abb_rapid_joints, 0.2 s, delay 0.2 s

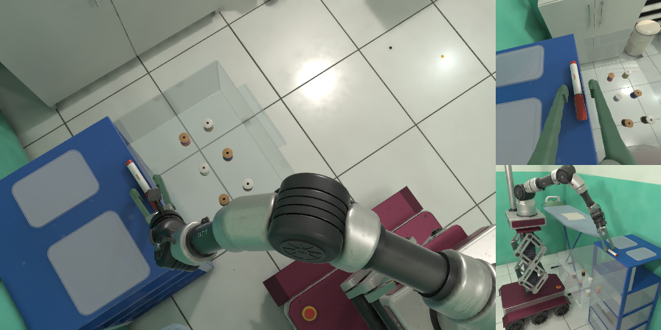R joints 58 63 20 88 -106 43 -50, 449 -585 240, 0 -69 -72, -100 -1 0, 44. Torso joints 294. Camera 384 -281 1453, -13 -18 -98, -84 55 1
MoveAbsJ [57.7,63.1,20.4,88.3,-105.6,42.9,-50.3], vmax, fine, tool0;
g_MoveTo 43.5;
Set_torso [293.6];

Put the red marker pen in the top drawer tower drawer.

MoveAbsJ [57.8,63.8,20.1,87.7,-106.2,42.5,-50.0], vmax, fine, tool0;
